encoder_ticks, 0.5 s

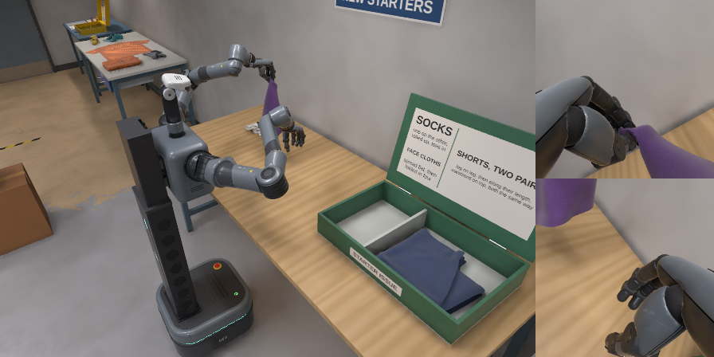R joints 60 86 -38 135 83 -71 44, 505 -154 251, -1 1 -100, 91 42 0, 42, tips 17 17 124, 26 76 125, 6 76 124, -15 77 121. L joints 101 72 -59 114 70 -91 70, 585 141 458, 30 3 -96, -95 -12 -30, 0, tips 18 -42 122, 25 -60 125, 6 -57 123, -13 -52 121. Torso joints 570. Base. Camera -310 -1376 1076, 40 72 -56, 85 -52 -6
2731,3025,1615,3587,2990,1245,2549,42,17,17,124,26,76,125,6,76,124,-15,77,121,3202,2865,1380,3345,2840,1015,2846,0,18,-42,122,25,-60,125,6,-57,123,-13,-52,121,570,0,0,2048

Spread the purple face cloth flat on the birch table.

2730,3026,1615,3588,2989,1246,2549,42,17,17,124,26,75,125,6,76,125,-15,76,121,3224,2838,1399,3375,2846,1015,2854,0,22,-75,102,23,-34,113,6,-47,118,-13,-52,121,570,0,0,2048
